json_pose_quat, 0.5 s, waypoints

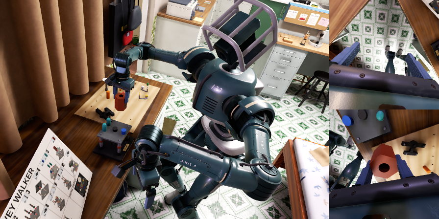R 428 -229 225, 0 0 -100, 71 -70 1, 51. L 496 309 292, 0 0 -100, 0 -100 0, 110. Base. Camera 672 685 930, -37 -69 -62, -92 37 15
{"right": {"position": [0.428, -0.229, 0.225], "rotation": [0.003, 0.923, 0.386, 0.001], "gripper": 0.051}, "left": {"position": [0.496, 0.309, 0.292], "rotation": [0.000, -1.000, -0.001, 0.000], "gripper": 0.110}, "base": [0.000, 0.000, 0.000]}

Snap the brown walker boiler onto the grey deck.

{"right": {"position": [0.475, -0.134, 0.213], "rotation": [0.002, 0.902, 0.432, 0.004], "gripper": 0.041}, "left": {"position": [0.496, 0.310, 0.292]}}
